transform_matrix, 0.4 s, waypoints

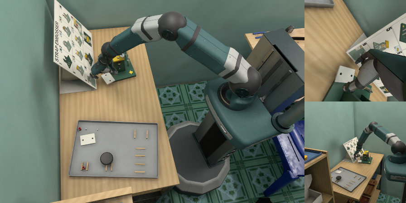R 504 -438 60, -35 -14 -92, 92 -24 -31, 52, tips 15 1 125, 15 93 125, 6 44 74. Base. Camera 614 303 1083, -25 -43 -87, -93 37 8
matrix: 0.180 0.918 -0.354 0.504 0.959 -0.243 -0.142 -0.438 -0.217 -0.314 -0.924 0.060; gripper: 0.052; thumb: 0.015 0.001 0.125; index: 0.015 0.093 0.125; middle: 0.006 0.044 0.074
base: 0.000 0.000 0.000

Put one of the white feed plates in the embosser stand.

matrix: 0.597 0.788 -0.151 0.502 0.797 -0.604 0.005 -0.439 -0.087 -0.124 -0.988 0.053; thumb: 0.015 0.002 0.124; index: 0.015 0.092 0.125
base: 0.000 0.000 -0.001
